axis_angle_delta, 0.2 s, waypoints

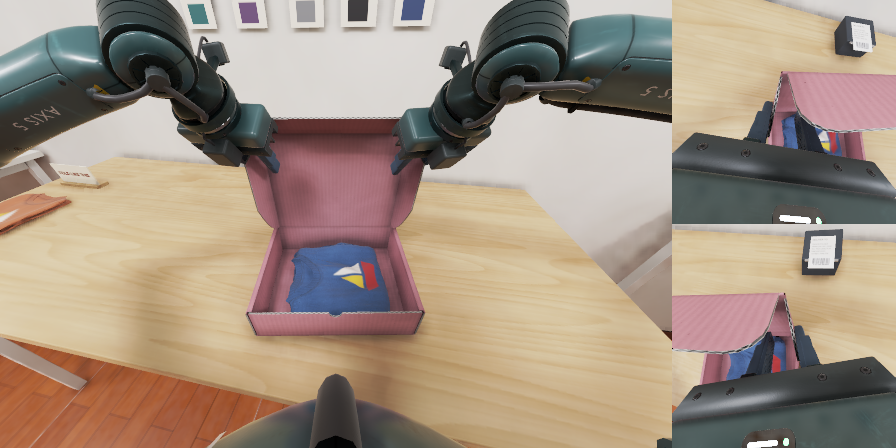R 490 -125 1028, 63 15 -76, 24 -97 0, 30. L 489 128 1032, 62 -14 -77, -22 -98 0, 32. Base. Head 0 38. Camera 116 0 1190, 79 0 -62, 0 -100 0

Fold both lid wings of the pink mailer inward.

right position: -0.6 -1.2 0.5; rotation: 0.00 0.06 1.00 9.0; gripper: 3.4
left position: -0.7 1.2 0.6; rotation: 0.00 0.00 -1.00 9.0; gripper: 3.2
base: 0.0 0.0 0.0
head: 0.0 0.2
